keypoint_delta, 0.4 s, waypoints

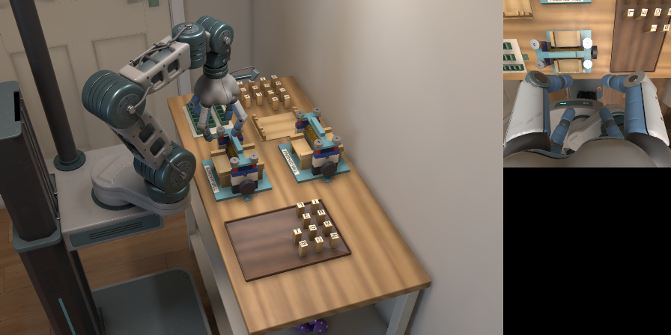R -85 877 1117, 1 100 1, -47 1 -88, 75, tips 0 -47 157, 46 0 157, 0 47 158, -47 0 157. Base. Camera 1141, 0 68 74, 100 0 0

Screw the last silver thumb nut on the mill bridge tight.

R496493500496500495500498503t500501500i501500500m500500500r500500500 B500500500
